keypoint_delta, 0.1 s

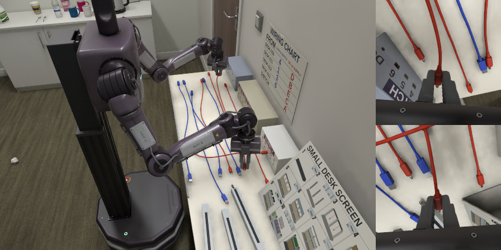R 189 865 745, 1 97 -25, 98 -6 -19, 12. L 145 863 1459, 10 96 24, -94 1 35, 12. Base. Camera 1699, -3 65 76, 100 4 0

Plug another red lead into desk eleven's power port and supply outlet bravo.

R478497496517498494496499505 L491497501515499496492500500 B500500500
